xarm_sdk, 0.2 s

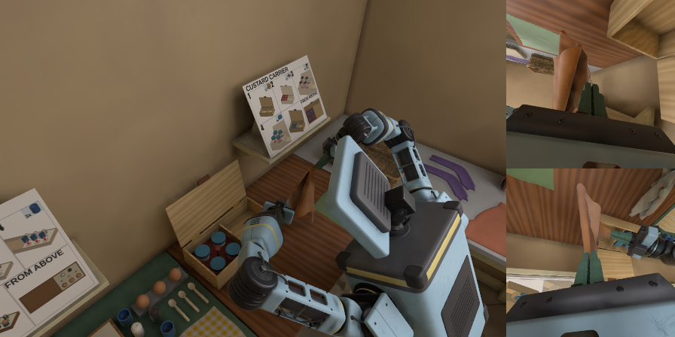R 463 -118 377, 41 24 -88, -54 84 -2, 2. L 517 10 217, 29 -81 -51, 95 30 6, 2. Base. Camera 38 733 1141, 51 -57 -65, -74 -67 0
right.set_servo_cartesian([463.3, -118.4, 376.8, -178.4, 28.1, -146.8])
right.set_gripper_position(14)
left.set_servo_cartesian([517.1, 10.0, 217.0, 173.3, 59.0, 101.9])
left.set_gripper_position(13)
base.move(0.0, 0.0, 0.0)

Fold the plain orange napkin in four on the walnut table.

right.set_servo_cartesian([462.9, -119.5, 374.8, -178.4, 27.6, -140.3])
right.set_gripper_position(0)
left.set_servo_cartesian([512.8, 25.4, 228.9, 173.6, 53.9, 100.1])
left.set_gripper_position(0)
base.move(0.0, -0.1, 0.0)
